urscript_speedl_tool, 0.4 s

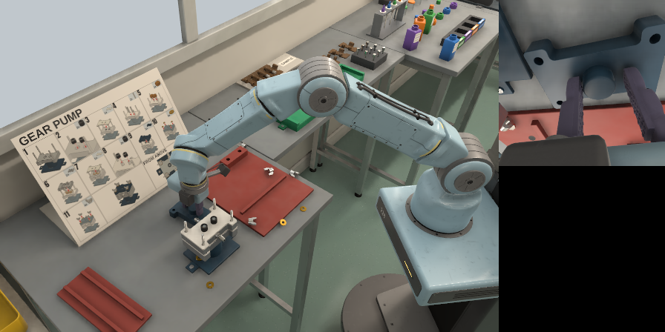R -132 848 748, 0 100 0, -82 0 58, 37. Base. Camera 884, 0 68 73, 100 0 0

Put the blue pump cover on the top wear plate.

speedl(in_tool([0.000, 0.000, 0.001, -0.02, 0.01, 0.00]), a=5)
rq_move(255)
set_base([0.000, 0.000, 0.000])
